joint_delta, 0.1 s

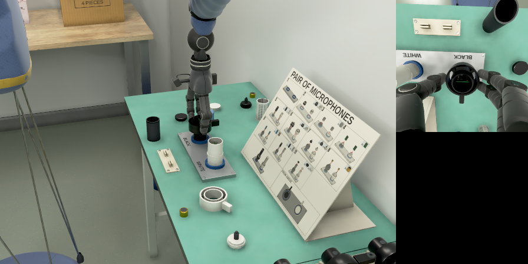R joints 95 36 -119 116 -65 -7 83, 637 -173 880, -1 0 -100, 12 99 -1, 66, tips 0 -45 177, 15 43 178, -15 44 178. Torso joints 794. Base. Camera 138 -1417 1576, 32 82 -48, 93 -37 0

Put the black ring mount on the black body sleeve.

R506498490501508501500485t500504499i500497500m500496500 T499 B500500500
